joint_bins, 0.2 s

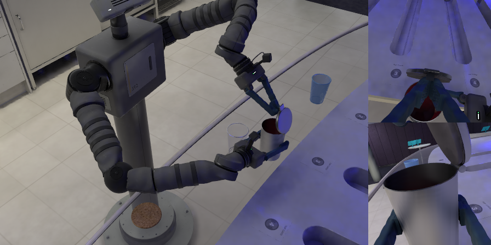R joints 65 32 -65 79 -59 45 -79, 663 27 118, 22 96 -17, 97 -22 -1, 79. L joints 117 22 -100 100 -138 85 -127, 657 15 253, 76 -9 -65, -11 -99 0, 0. Camera 989 -937 1063, -45 61 -66, 82 57 -4

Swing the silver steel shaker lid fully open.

128 128 128 128 128 128 128 114 125 123 128 113 131 122 121 0
